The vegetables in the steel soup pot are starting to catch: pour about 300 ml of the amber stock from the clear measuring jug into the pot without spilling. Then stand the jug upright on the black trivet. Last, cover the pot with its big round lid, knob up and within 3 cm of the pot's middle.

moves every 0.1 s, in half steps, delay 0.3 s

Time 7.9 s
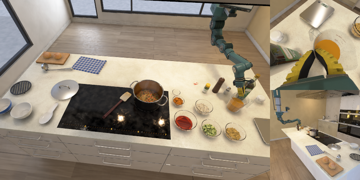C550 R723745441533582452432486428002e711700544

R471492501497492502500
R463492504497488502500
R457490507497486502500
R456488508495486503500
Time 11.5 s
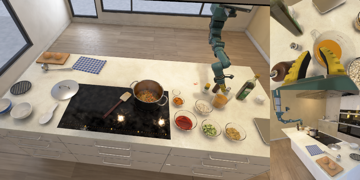C550 R690741455551582474462494408031e689694540

R517468490510526508500
R520478490509532511500
R521484492508534509500
R521490492507536508500
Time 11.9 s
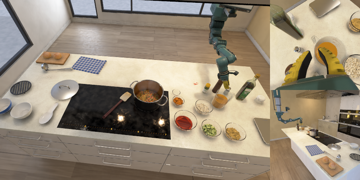C550 R692731454545585472453496412025e691690540

R518494491504538507500
R520496495501538506500
R521498497500538504500
R520500498499538503500
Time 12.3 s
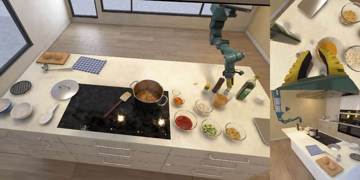C550 R696728452532589467432497427025e698690542

R521502499496536500500
R520504502495536499500
R519508505495536499500
R519510505492536498500
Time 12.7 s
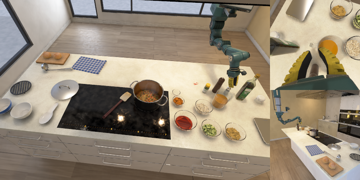C550 R701728451519589459414495449025e704694545

R520514509491536496500
R518520510490536494500
R518528510489534493500
R516540511489530493500
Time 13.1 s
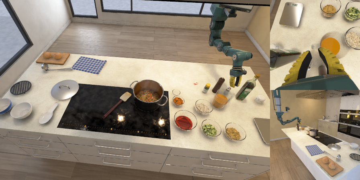C550 R705729452508587451404495474025e709701550

R512548512490524494500
R509544507492516495500
R504532502496508498500
R502516499
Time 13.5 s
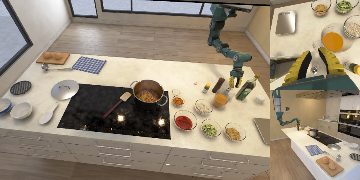C550 R708736455500582443400498498025e712710558

R501508502
hold
hold
R501506497
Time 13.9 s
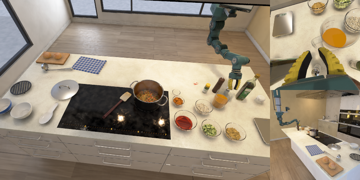C550 R709742455498581441400500503025e713715561

R500518496
R499534491
R499544487500502500500
R500548481
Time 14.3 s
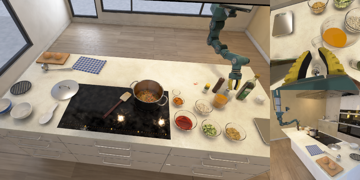C550 R709743455498581441400500503025e713715561

R501544478
R501538474
R501532471
R501528471
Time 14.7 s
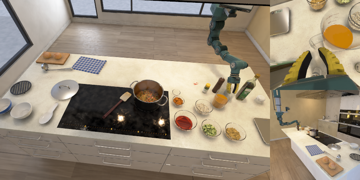C550 R709752452498581442400500504025e713717560

R501524474
R501518478
R501510486
hold
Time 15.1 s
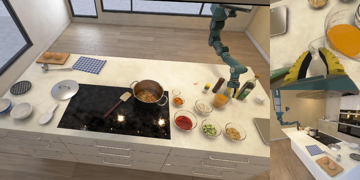C550 R709759446498581442400500504025e714716555

R499502498
R500502500500500500475
R500500500
hold
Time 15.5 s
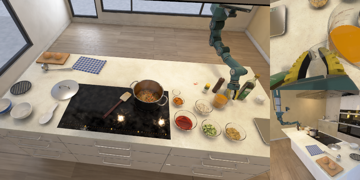C550 R709761443498581442400500504025e714715552

hold
hold
hold
hold
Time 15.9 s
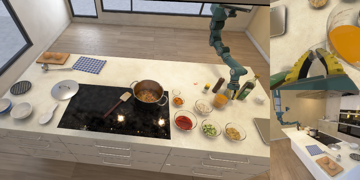C550 R709761443498581442400500504008e714715552

hold
R500500500499500503500
R500500500499500505500
R500496500497500511500
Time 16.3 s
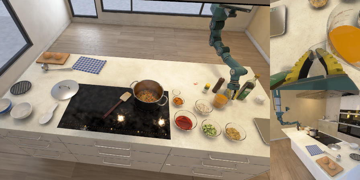C550 R709761443497581442400500504007e714715552

R500492500497500518500
R499486498496500524500
R498480497496500524500
R499468498496500521500
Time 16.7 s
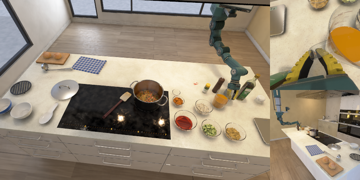C550 R709761444493580441400494504006e715715552

R499454498497500518500
R500440496497500514500
R500428496497500511500
R502418499
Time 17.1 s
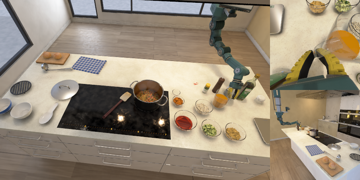C550 R709757444481577439402480504009e717716553

R500416500
R495418496
R488420491499504505500
R479420485499506505500
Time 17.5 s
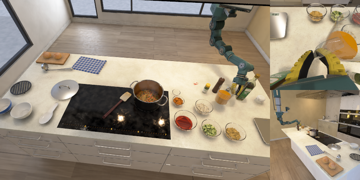C550 R709743444478576439403476504009e718712552

R470428481500508507500
R463438478498510508500
R462450476498510508500
R473464481500508507500
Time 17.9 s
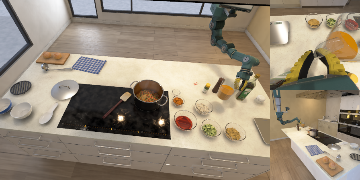C550 R706727441476576439403475507009e719704549

R483476487499506505500
R492488495
hold
R500494500500500507500
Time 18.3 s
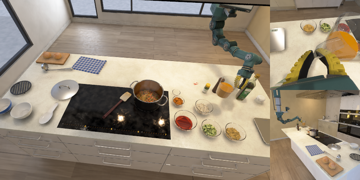C550 R699718437471575441405473514009e717695543

hold
hold
hold
hold
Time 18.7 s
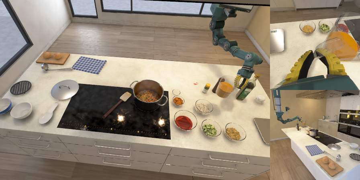C550 R699717437469575441405473515009e717694542

R499496498
R501496497
hold
hold
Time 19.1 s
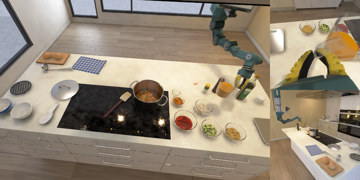C550 R699718437469575441405473515009e717694542

hold
hold
B500496500
B500488500
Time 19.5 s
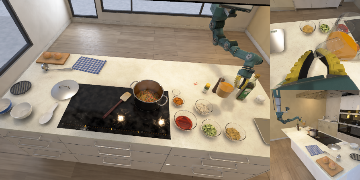C550 R699718437469575441405473515009e717694542

B501478500
B501468500
B501459500
B501452500
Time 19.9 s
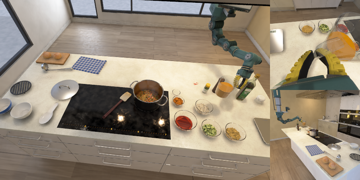C550 R696718437469575441405473515009e715694542

B502445499
B502440499
B502435500
B502432500
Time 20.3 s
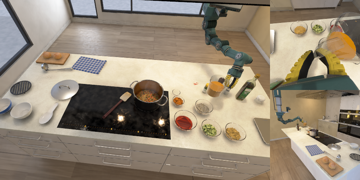C550 R678718439469575441405473515010e699694544

B502430500
B502429499
B502430500
B502432500
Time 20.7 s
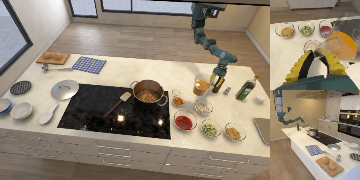C550 R650718442469575441405473515010e672694547

B502435500
B502439499
B501444499
B501451500
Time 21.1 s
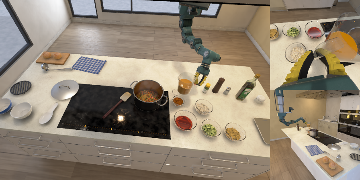C550 R620718446469575441405473515009e642694551

B502458500
B501467500
B500475500
B501485500
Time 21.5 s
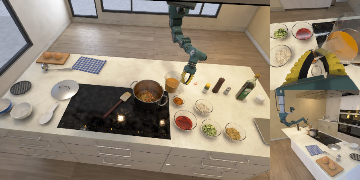C550 R597718449469575441405473515009e618694554

B501494500
hold
hold
hold
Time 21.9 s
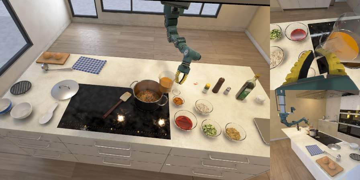C550 R587718450469575441405473515009e607694555

hold
hold
R501492502499500503500
R500488504499500498500
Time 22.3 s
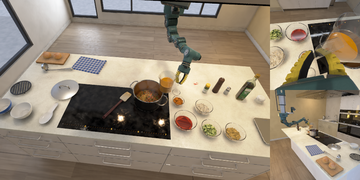C550 R588718450469575441405473515009e607694555

R500482507500500493500
R499478510501500490500
R502474511500500484500
R503472512501500478500
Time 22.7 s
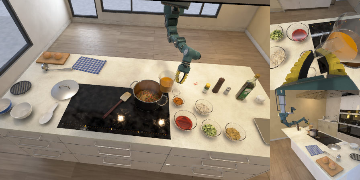C550 R588717450472576441404476515009e606694555

R502472508502500476500
R502474503502498476500
R504478502502498476500
R501482502499500475500
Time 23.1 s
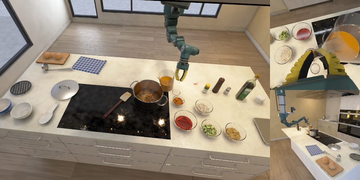C550 R588712453485580442401492515009e604692556

R500484500499500475500
R497486499501500474500
R497484499501500474500
R495486499500500477500
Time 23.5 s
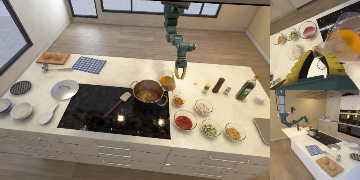C550 R589709453503582442402514515009e599689556

R493488500500500477500
R493486500499500479500
R493486500500500484500
R495488499501500486500
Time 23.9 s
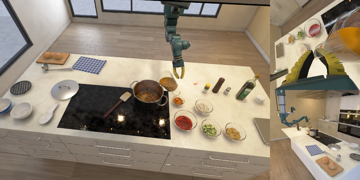C550 R588707453520580443407534515009e594686555

R495490499500500488500
R495492499500500493500
R496492500500498496500
R496492500499500494500
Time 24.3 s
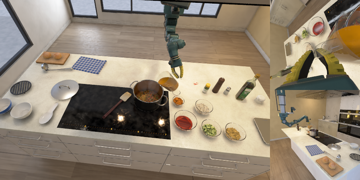C550 R587705453532576443413547516008e589685555

R496494500499500494500
R495494499500500493500
R495490499501500495500
R493492500500500496500
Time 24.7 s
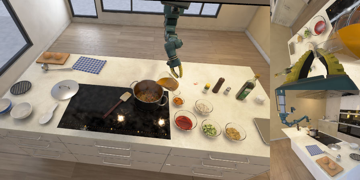C550 R586705453537574443417553515008e587685555

R495494499500500496500
R495492499500500493500
R495490499500500493500
R494494501499500494500
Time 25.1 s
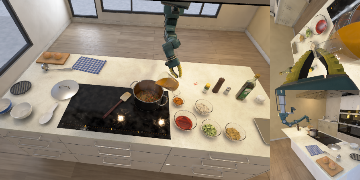C550 R585704453541571443420558515008e585684555

R494496501500500496500
R493494500501500495500
R493492497500500493500
R495496499499500494500
